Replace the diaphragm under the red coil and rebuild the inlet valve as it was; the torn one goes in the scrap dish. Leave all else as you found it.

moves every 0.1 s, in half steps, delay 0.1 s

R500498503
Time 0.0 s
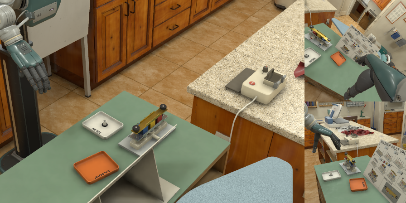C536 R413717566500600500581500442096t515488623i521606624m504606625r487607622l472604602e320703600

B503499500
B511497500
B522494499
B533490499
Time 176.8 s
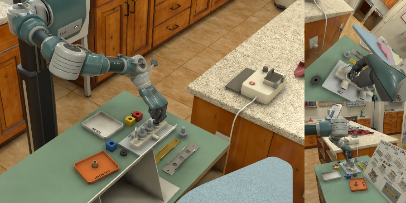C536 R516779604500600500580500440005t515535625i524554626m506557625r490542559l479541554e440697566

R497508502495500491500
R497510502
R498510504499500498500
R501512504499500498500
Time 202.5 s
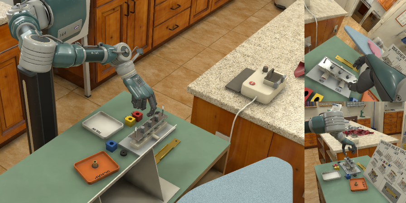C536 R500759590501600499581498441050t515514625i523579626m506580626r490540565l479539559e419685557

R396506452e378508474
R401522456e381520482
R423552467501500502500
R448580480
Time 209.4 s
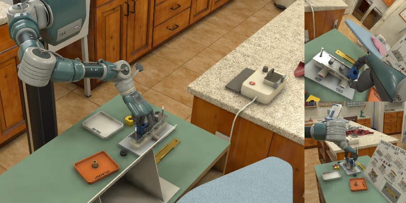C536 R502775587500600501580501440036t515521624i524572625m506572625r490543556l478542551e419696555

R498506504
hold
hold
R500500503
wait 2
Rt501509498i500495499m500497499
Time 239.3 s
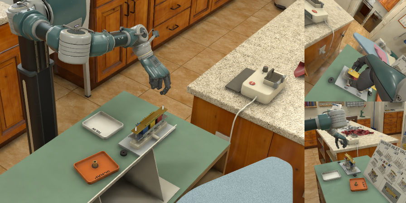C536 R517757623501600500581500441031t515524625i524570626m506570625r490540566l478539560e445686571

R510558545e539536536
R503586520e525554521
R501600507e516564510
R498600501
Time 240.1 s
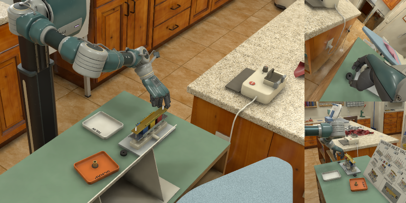C536 R519787630500600500580500441031t515524625i524569626m506570625r490540566l478539560e456704581

hold
hold
R498500501
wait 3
R500512503
R497526502
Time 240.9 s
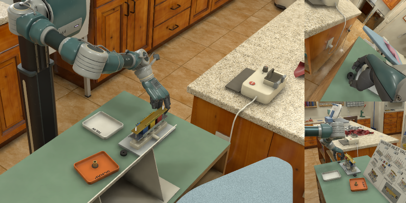C536 R519788630500600500580500441031t515524625i524569626m506570625r490540566l478539560e456706582

R497530502
R498524504
R500514503
hold
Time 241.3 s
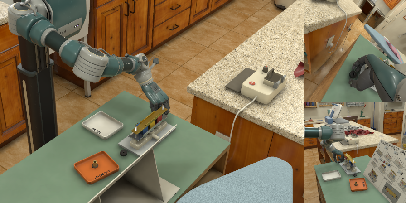C536 R519794630500600500580500441031t515524625i524569626m506570625r490540566l478539560e456710583

hold
Rt500504499i500496499m500498500
Rt500506499i500493499m500495500
Ri500494500
Ri500496500m500495500
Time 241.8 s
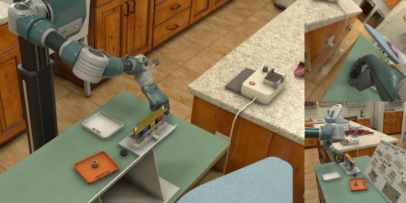C536 R519794630500600500580500441025t516527624i524566625m506568625r490540566l478539560e456710583

Rt500498500i500501500m500495500
Rm500498500
Rt500505499i499497499m500499499
Rt501512498i499494499m500498499r500500497l501500497
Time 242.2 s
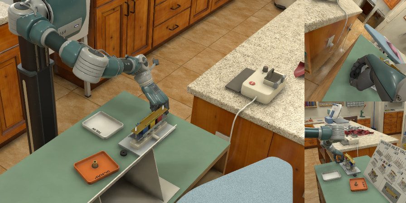C536 R519794630500600500580500441023t515526624i524564625m506563626r490540566l478539560e456710583

R500496503t500509498i499495499m500499499
R500482503500496500500t500506499m500498499r500500497
R500460503500492500500t500506499m500496499r500500497l500500498e497466490
R500428503500482500500t501508498i499495499m500496498r500500497l500500498e489444480
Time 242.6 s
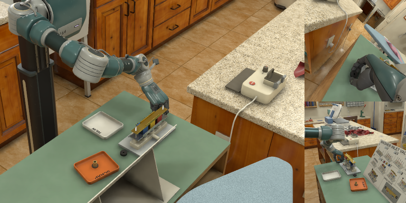C536 R519793630500600500581500441019t515529624i524563625m507564625r490540563l479539557e456709582

R500400503500472500500l501500498e481426469
R500386500500468500500t501510497i499494498m499495498r500500497l501501498e472418468
R499386498500466500500t501511497i499493498l500501498e466418470
R501394489500466500500t501512497m499494498r500501497l500500498
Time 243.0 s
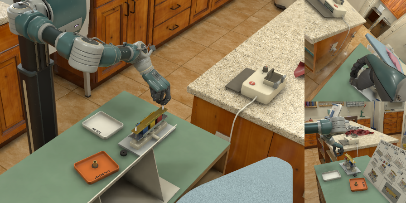C536 R519775630500600500590500456019t515529624i523563625m506564625r490540560l479540555e452695577

R506412475500466500500t502514496i499492498m500494498l500500498
R509444447501466502500l500501498
R512472424501468502500r499501499
R512498424500472500500
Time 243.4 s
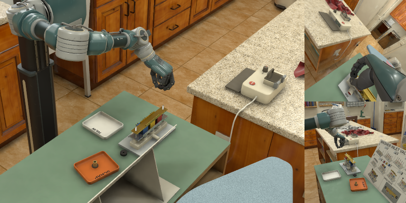C536 R520757624500600500598500480018t515529624i524562625m506563625r490541557l479540552e442683569

R509514447499478498500
R504528473500486500500r500502499l500501499e490514490
R501532494500492500500
R500524503
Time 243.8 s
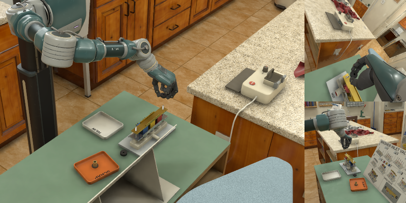C536 R522759612500600500600500496018t515530624i524562625m506563625r490542557l478541551e434685564

R498512504
hold
hold
R500500503
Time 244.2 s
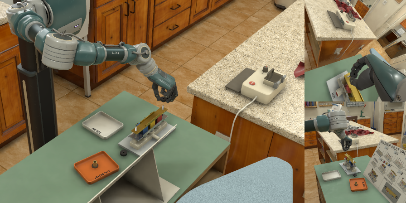C536 R522762612500600500600500497018t515530624i524562625m506563625r490543556l478542550e435686564

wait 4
R500502503
R500506503500498500500
R500510503
R500512503
R500512503
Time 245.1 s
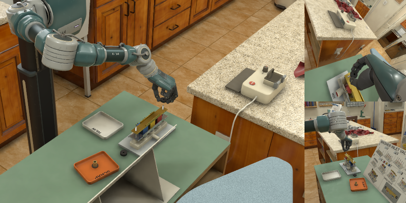C536 R522763612500600500600500498018t515530624i524562625m506563625r490543556l478542550e435687564

R498510504
R500510503
R500510503
R500512503
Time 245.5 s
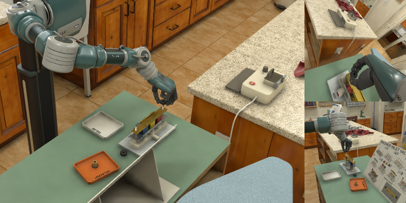C536 R522766612500600500600500498018t515530624i524562625m506563625r490543556l478542550e435689564

R498512504
R498512504
R500512503
R500510503
